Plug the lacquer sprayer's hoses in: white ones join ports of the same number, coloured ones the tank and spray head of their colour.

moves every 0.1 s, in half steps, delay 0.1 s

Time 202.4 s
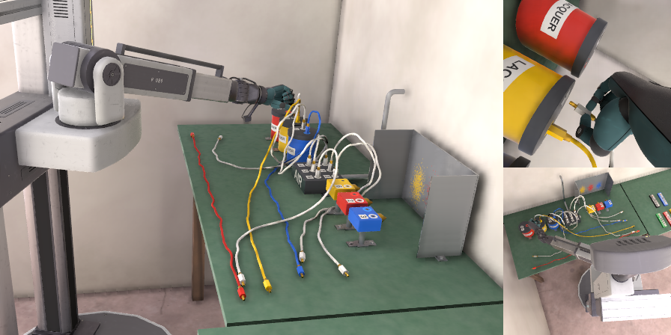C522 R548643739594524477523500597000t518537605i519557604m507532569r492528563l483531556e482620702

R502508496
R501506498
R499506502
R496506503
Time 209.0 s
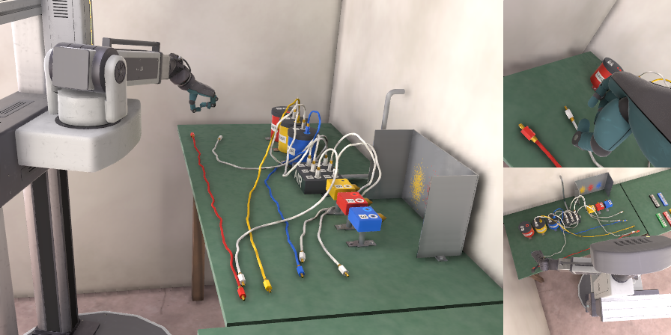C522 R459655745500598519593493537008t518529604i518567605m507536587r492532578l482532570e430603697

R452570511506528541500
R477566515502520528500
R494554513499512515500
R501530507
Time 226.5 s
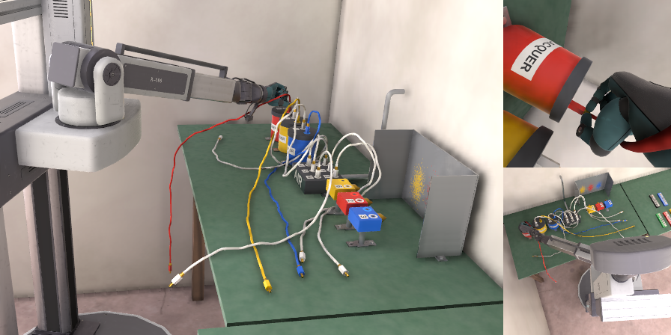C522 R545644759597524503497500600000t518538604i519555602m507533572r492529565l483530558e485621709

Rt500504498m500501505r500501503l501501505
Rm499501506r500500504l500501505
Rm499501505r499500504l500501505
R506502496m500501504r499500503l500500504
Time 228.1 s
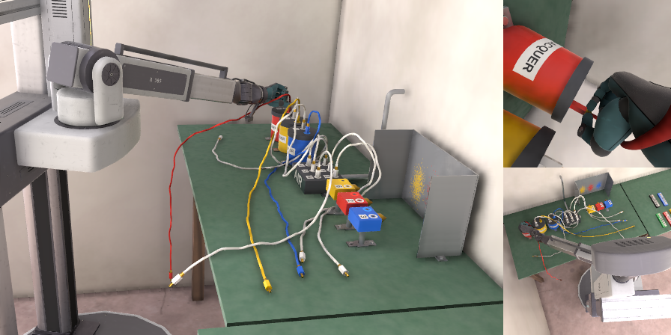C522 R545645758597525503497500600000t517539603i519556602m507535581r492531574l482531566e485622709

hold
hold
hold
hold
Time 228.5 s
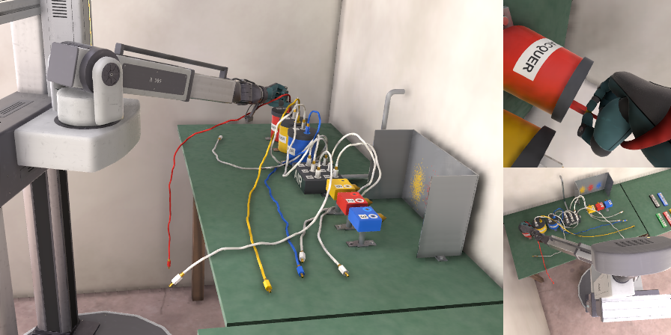C522 R545645758597525503497500600000t517539603i519556602m507535581r492531574l482531566e485622709

hold
hold
hold
hold
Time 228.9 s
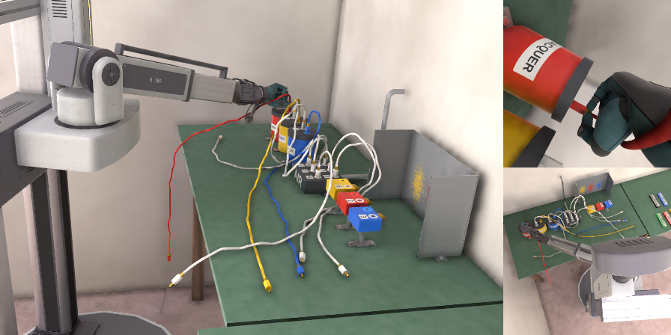C522 R545645758597525503497500600000t517539603i519556602m507535581r492531574l482531566e485622709

hold
hold
hold
hold
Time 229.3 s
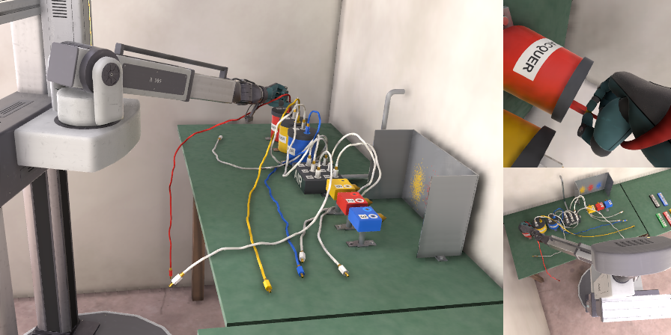C522 R545645758597525503497500600000t517539603i519556602m507535581r492531574l482531566e485622709

hold
hold
hold
hold
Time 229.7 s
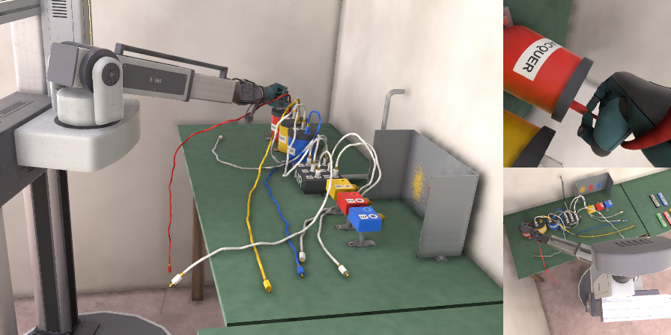C522 R545645758597525503497500600000t517539603i519556602m507535581r492531574l482531566e485622709

hold
hold
hold
hold
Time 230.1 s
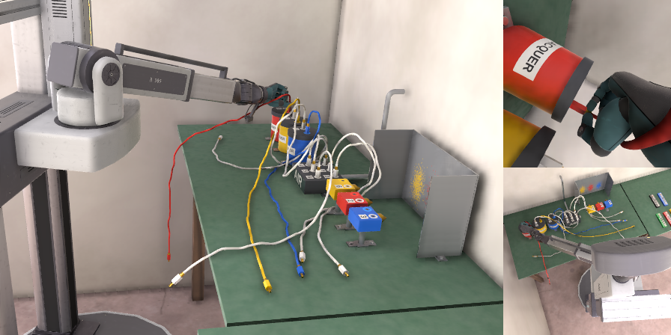C522 R545645758597525503497500600000t517539603i519556602m507535581r492531574l482531566e485622709

hold
hold
hold
hold
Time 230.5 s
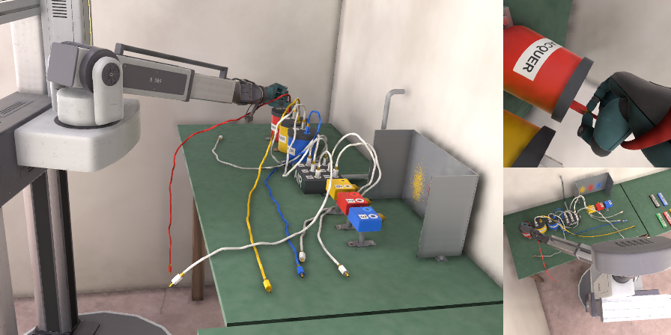C522 R545645758597525503497500600000t517539603i519556602m507535581r492531574l482531566e485622709

hold
hold
hold
hold
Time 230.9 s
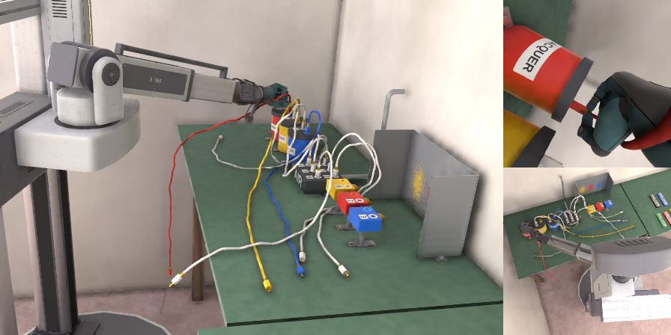C522 R545645758597525503497500600000t517539603i519556602m507535581r492531574l482531566e485622709

hold
hold
hold
hold
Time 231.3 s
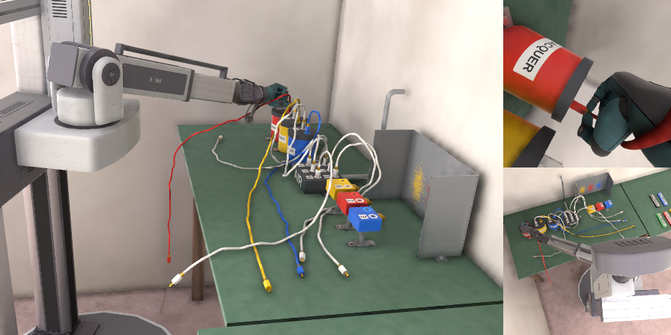C522 R545645758597525503497500600000t517539603i519556602m507535581r492531574l482531566e485622709

hold
hold
hold
hold
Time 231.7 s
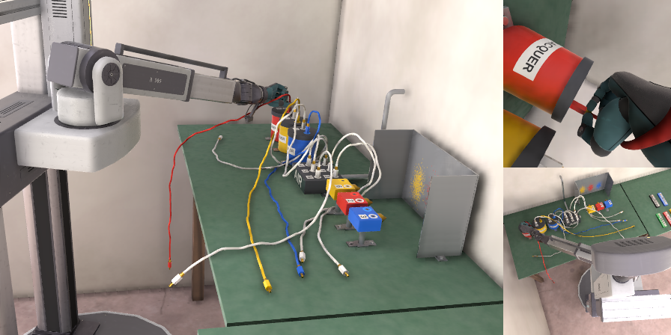C522 R545645758597525503497500600000t517539603i519556602m507535581r492531574l482531566e485622709

hold
hold
hold
hold
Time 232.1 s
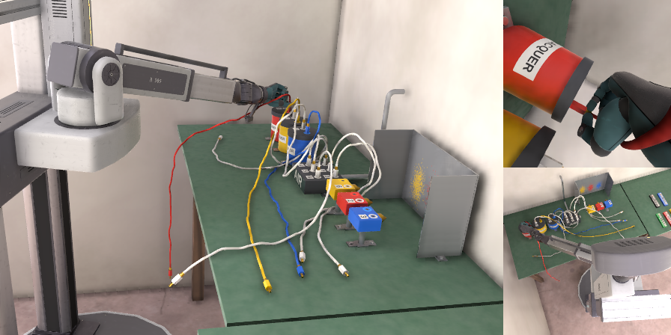C522 R545645758597525503497500600000t517539603i519556602m507535581r492531574l482531566e485622709

hold
hold
hold
hold
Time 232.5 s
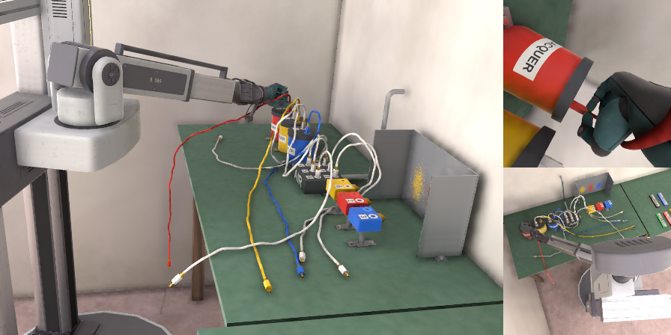C522 R545645758597525503497500600000t517539603i519556602m507535581r492531574l482531566e485622709

hold
hold
hold
hold
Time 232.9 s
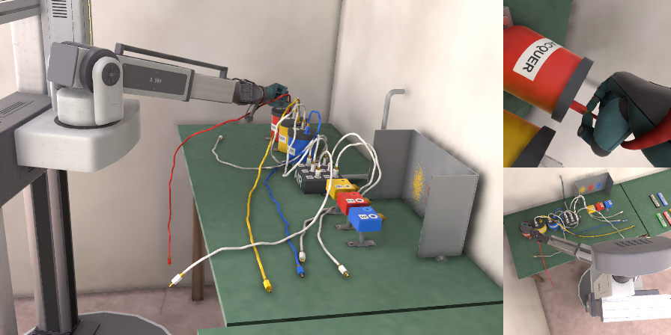C522 R545645758597525503497500600000t517539603i519556602m507535581r492531574l482531566e485622709

hold
hold
hold
hold
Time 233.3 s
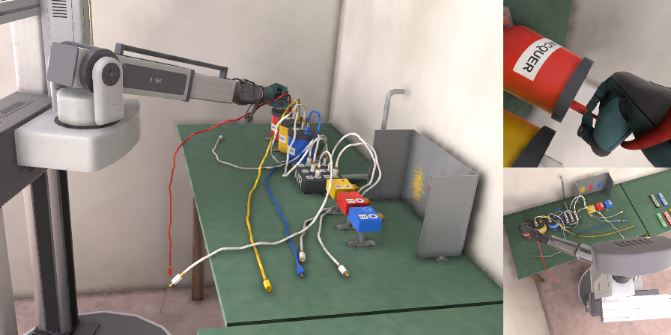C522 R545645758597525503497500600000t517539603i519556602m507535581r492531574l482531566e485622709

hold
hold
hold
hold
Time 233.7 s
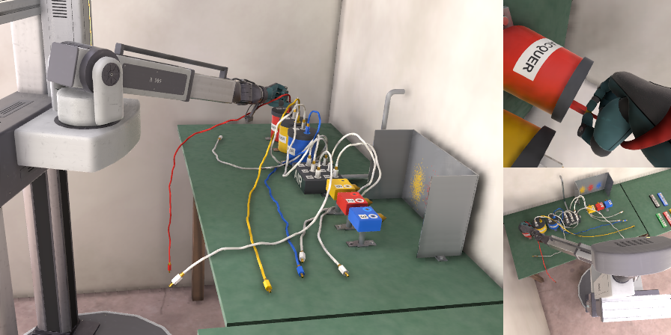C522 R545645758597525503497500600000t517539603i519556602m507535581r492531574l482531566e485622709

hold
hold
hold
hold
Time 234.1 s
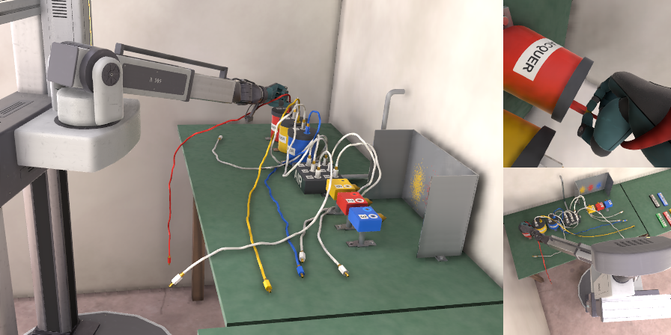C522 R545645758597525503497500600000t517539603i519556602m507535581r492531574l482531566e485622709

hold
hold
hold
hold
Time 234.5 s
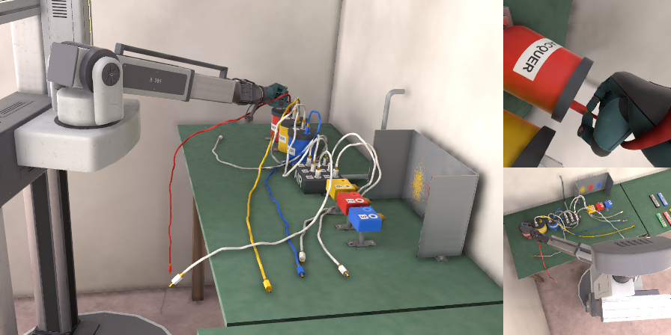C522 R545645758597525503497500600000t517539603i519556602m507535581r492531574l482531566e485622709

hold
hold
hold
hold
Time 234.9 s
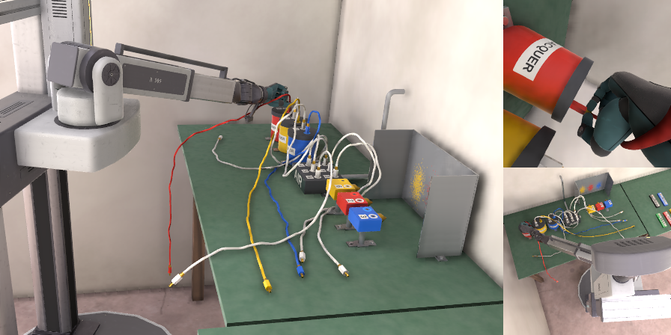C522 R545645758597525503497500600000t517539603i519556602m507535581r492531574l482531566e485622709

hold
hold
hold
hold
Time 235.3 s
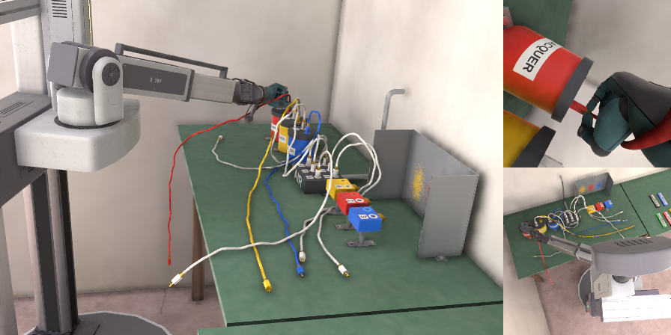C522 R545645758597525503497500600000t517539603i519556602m507535581r492531574l482531566e485622709

hold
hold
hold
hold
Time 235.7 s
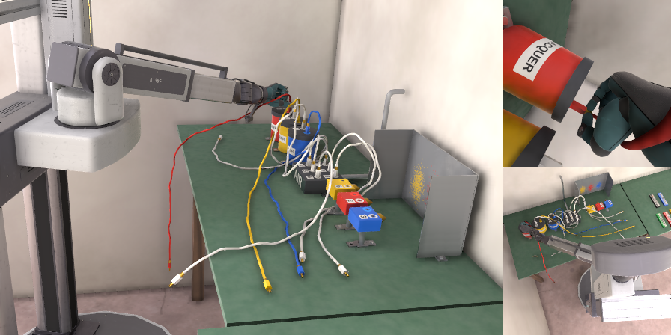C522 R545645758597525503497500600000t517539603i519556602m507535581r492531574l482531566e485622709

hold
hold
hold
hold
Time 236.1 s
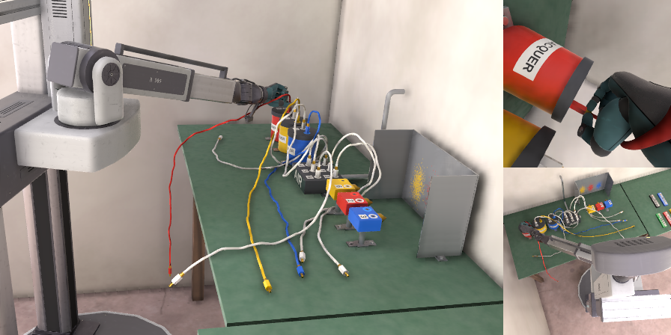C522 R545645758597525503497500600000t517539603i519556602m507535581r492531574l482531566e485622709

hold
hold
hold
hold
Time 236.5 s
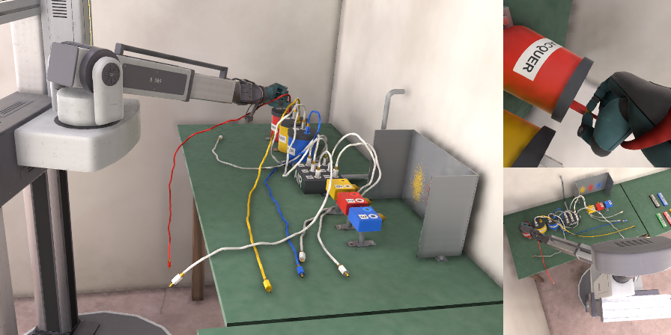C522 R545645758597525503497500600000t517539603i519556602m507535581r492531574l482531566e485622709

hold
hold
hold
hold
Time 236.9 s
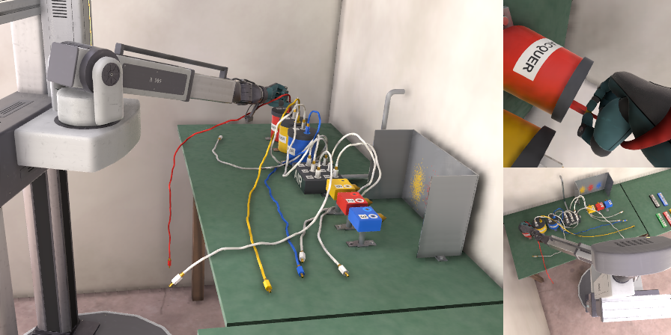C522 R545645758597525503497500600000t517539603i519556602m507535581r492531574l482531566e485622709

hold
hold
hold
hold
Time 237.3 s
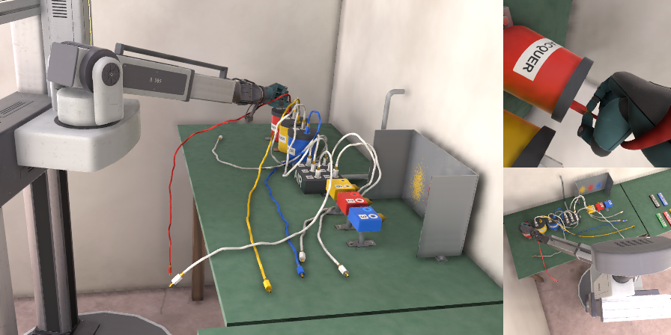C522 R545645758597525503497500600000t517539603i519556602m507535581r492531574l482531566e485622709

hold
hold
hold
hold
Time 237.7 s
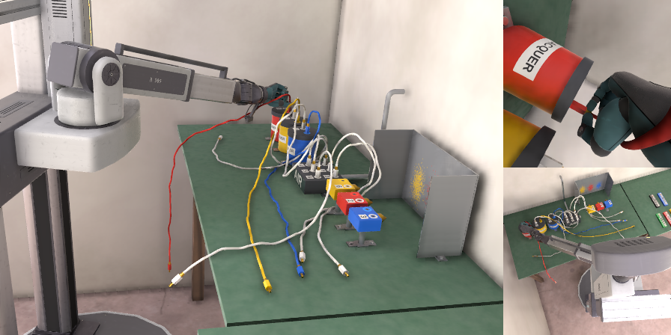C522 R545645758597525503497500600000t517539603i519556602m507535581r492531574l482531566e485622709

hold
hold
hold
hold
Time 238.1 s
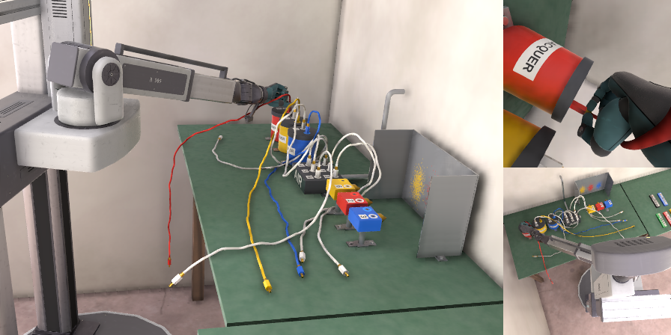C522 R545645758597525503497500600000t517539603i519556602m507535581r492531574l482531566e485622709

hold
hold
hold
hold
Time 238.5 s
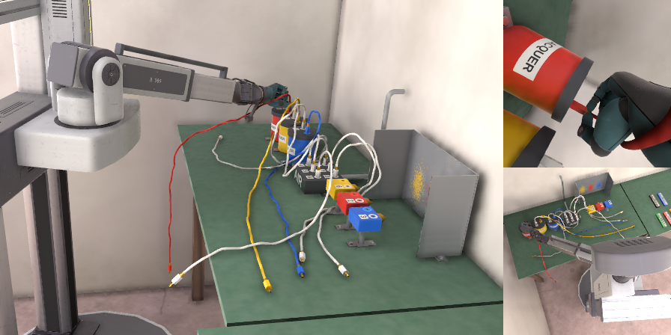C522 R545645758597525503497500600000t517539603i519556602m507535581r492531574l482531566e485622709

hold
hold
hold
hold
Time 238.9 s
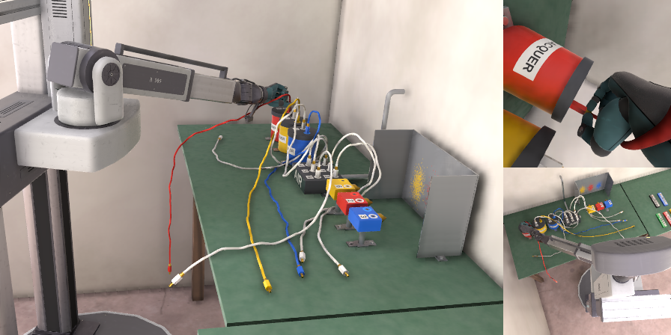C522 R545645758597525503497500600000t517539603i519556602m507535581r492531574l482531566e485622709

hold
hold
hold
hold
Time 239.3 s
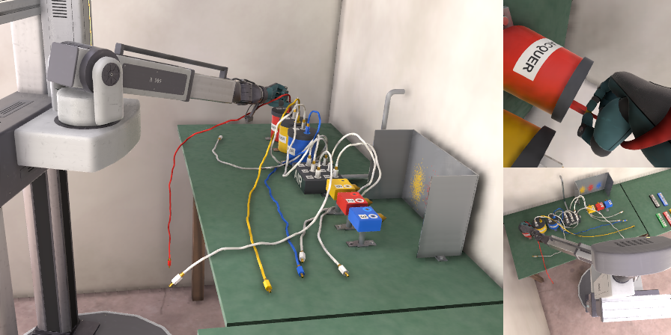C522 R545645758597525503497500600000t517539603i519556602m507535581r492531574l482531566e485622709

hold
hold
hold
hold
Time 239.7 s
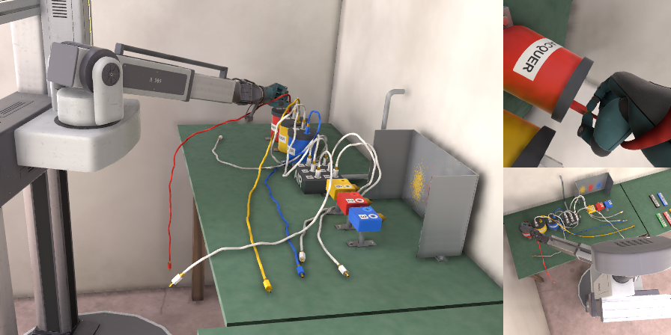C522 R545645758597525503497500600000t517539603i519556602m507535581r492531574l482531566e485622709

hold
hold
hold
hold
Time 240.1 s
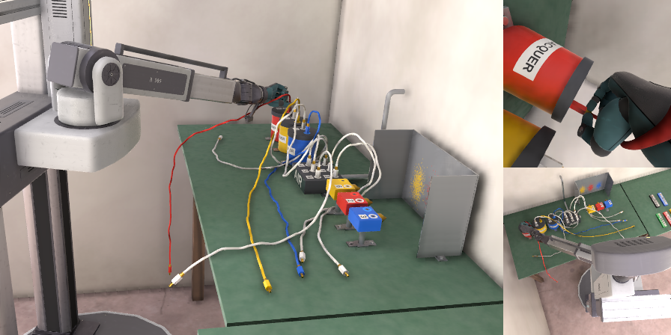C522 R545645758597525503497500600000t517539603i519556602m507535581r492531574l482531566e485622709

hold
hold
hold
hold
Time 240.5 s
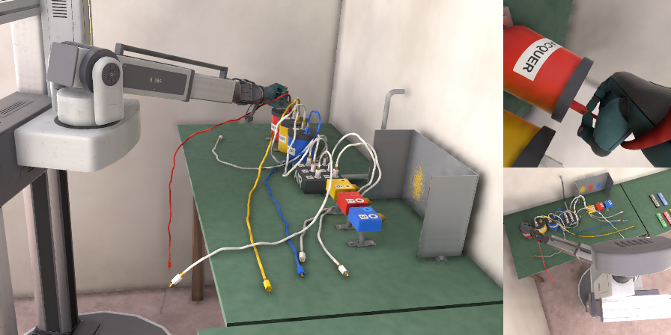C522 R545645758597525503497500600000t517539603i519556602m507535581r492531574l482531566e485622709

hold
hold
hold
hold
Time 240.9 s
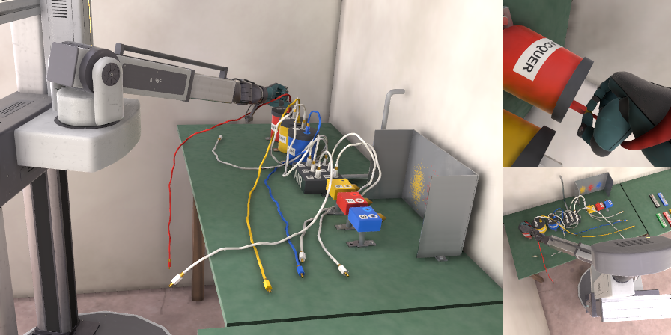C522 R545645758597525503497500600000t517539603i519556602m507535581r492531574l482531566e485622709

hold
hold
hold
hold
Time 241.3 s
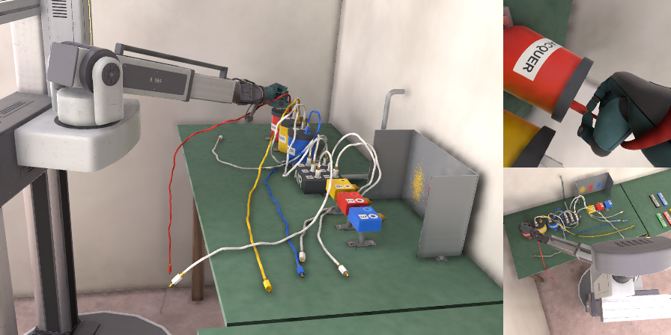C522 R545645758597525503497500600000t517539603i519556602m507535581r492531574l482531566e485622709

hold
hold
hold
hold
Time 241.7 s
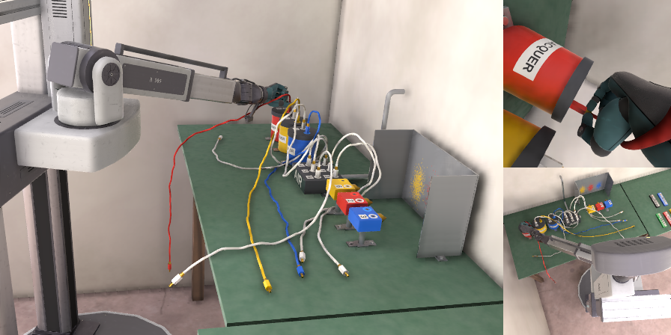C522 R545645758597525503497500600000t517539603i519556602m507535581r492531574l482531566e485622709

hold
hold
hold
hold
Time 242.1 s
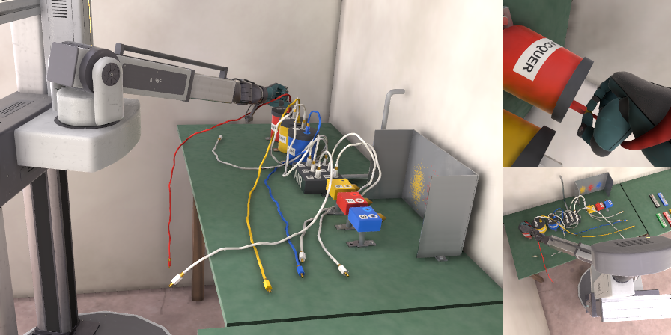C522 R545645758597525503497500600000t517539603i519556602m507535581r492531574l482531566e485622709

hold
hold
hold
hold
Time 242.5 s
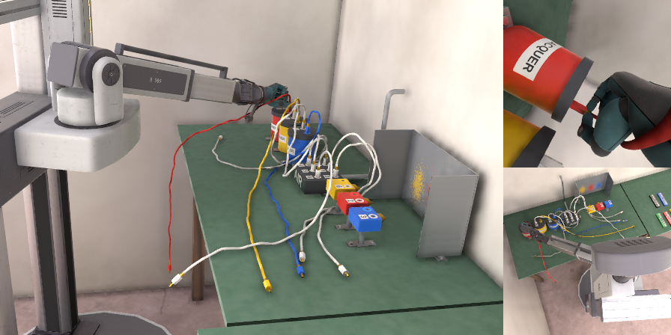C522 R545645758597525503497500600000t517539603i519556602m507535581r492531574l482531566e485622709

hold
hold
hold
hold
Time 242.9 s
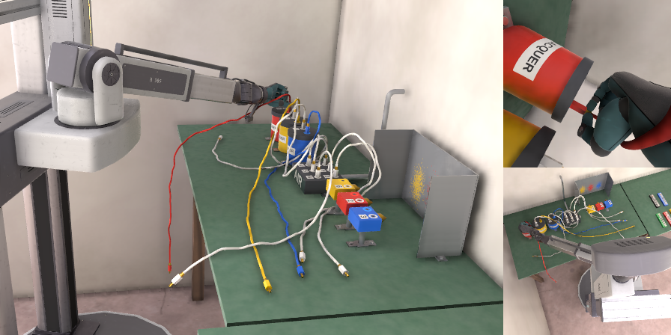C522 R545645758597525503497500600000t517539603i519556602m507535581r492531574l482531566e485622709

hold
hold
hold
hold
